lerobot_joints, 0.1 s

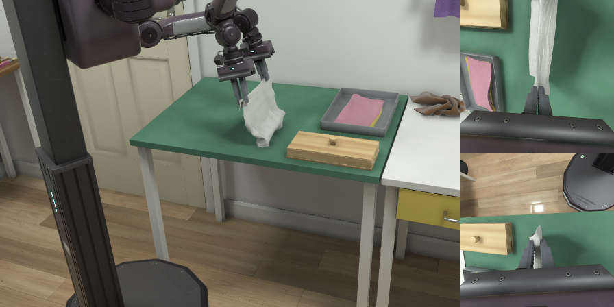R joints 92 0 -125 79 -75 6 134, 461 -77 169, -3 -32 -95, -56 79 -25, 11. L joints 41 -4 -13 52 -55 -72 100, 634 31 169, 18 -20 -96, -50 83 -26, 2. Torso joints 852. Base. Camera -430 -1384 862, 47 74 -49, 82 -57 -7
{"right_j1.pos": 92.3, "right_j2.pos": 0.3, "right_j3.pos": -124.8, "right_j4.pos": 78.6, "right_j5.pos": -74.9, "right_j6.pos": 6.4, "right_j7.pos": 134.1, "right_grip.pos": 10, "left_j1.pos": 41.3, "left_j2.pos": -3.7, "left_j3.pos": -13.0, "left_j4.pos": 52.2, "left_j5.pos": -55.2, "left_j6.pos": -72.4, "left_j7.pos": 99.9, "left_grip.pos": 2, "t1.pos": 851.8, "forward.pos": 0.0, "left.pos": 0.0, "turn_left.pos": 0.0}

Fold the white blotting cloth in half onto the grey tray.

{"right_j1.pos": 90.5, "right_j2.pos": -1.5, "right_j3.pos": -124.9, "right_j4.pos": 77.4, "right_j5.pos": -74.7, "right_j6.pos": 5.7, "right_j7.pos": 135.2, "right_grip.pos": 5, "left_j1.pos": 39.2, "left_j2.pos": -2.1, "left_j3.pos": -13.2, "left_j4.pos": 54.1, "left_j5.pos": -55.3, "left_j6.pos": -71.5, "left_j7.pos": 99.7, "left_grip.pos": 0, "t1.pos": 851.8, "forward.pos": -0.2, "left.pos": 0.1, "turn_left.pos": 0.0}
